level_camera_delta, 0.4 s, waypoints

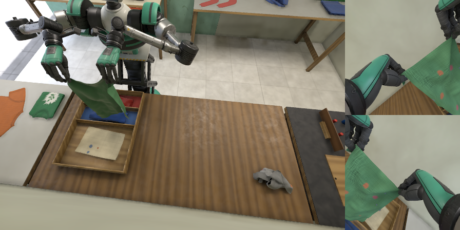R -457 521 460, 8 91 -41, 15 -42 -89, 0, tips 15 44 124, 21 52 126, 2 47 124, -12 47 122, -27 49 109. L -272 513 446, -5 90 -43, 25 42 87, 0, tips 17 -40 125, 21 -49 125, 5 -46 125, -12 -47 122, -27 -48 110. Base. Camera 962, 1 88 48, 100 -1 0

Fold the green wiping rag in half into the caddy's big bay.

R501500500500500500500t505531483i498479491m502492496r500501500l500501500 L501500500500500500500t502467483i498519491m499508496r500500500 B499448500
